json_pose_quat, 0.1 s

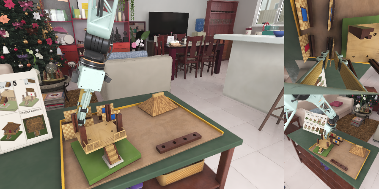R 565 -723 75, 31 14 -94, -41 91 0, 22. Base. Camera 302 -157 435, 0 -92 -39, -100 0 -1
{"arm": {"position": [0.565, -0.723, 0.075], "rotation": [0.169, -0.207, 0.963, 0.036], "gripper": 0.022}, "base": [0.000, 0.000, 0.000]}

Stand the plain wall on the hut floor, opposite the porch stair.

{"arm": {"rotation": [0.169, -0.211, 0.962, 0.037], "gripper": 0.000}}
